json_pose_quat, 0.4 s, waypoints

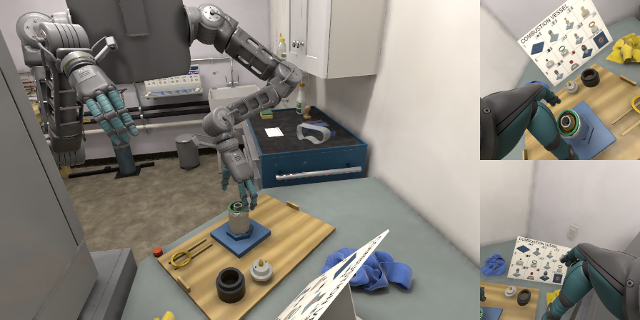R 467 -90 433, 12 31 -94, 99 3 14, 96, tips 15 -12 123, 21 106 124, 4 106 125, -13 107 122. L 415 148 157, -13 -4 -99, -96 -25 13, 96, tips 16 12 123, 23 -103 125, 6 -106 125, -10 -40 66. Base. Camera 1035 -87 589, -84 34 -43, 41 91 -7
{"right": {"position": [0.467, -0.090, 0.433], "rotation": [0.062, -0.679, -0.714, -0.156], "gripper": 0.096, "thumb": [0.015, -0.012, 0.123], "index": [0.021, 0.106, 0.124], "middle": [0.004, 0.106, 0.125], "ring": [-0.013, 0.107, 0.122]}, "left": {"position": [0.415, 0.148, 0.157], "rotation": [0.053, 0.789, -0.611, -0.039], "gripper": 0.096, "thumb": [0.016, 0.012, 0.123], "index": [0.023, -0.103, 0.125], "middle": [0.006, -0.106, 0.125], "ring": [-0.010, -0.040, 0.066]}, "base": [0.000, 0.000, 0.000]}

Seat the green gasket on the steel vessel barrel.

{"left": {"position": [0.433, 0.139, 0.159], "rotation": [0.039, 0.713, -0.700, -0.022], "thumb": [0.015, 0.013, 0.124], "index": [0.023, -0.105, 0.125], "middle": [0.007, -0.106, 0.125]}}
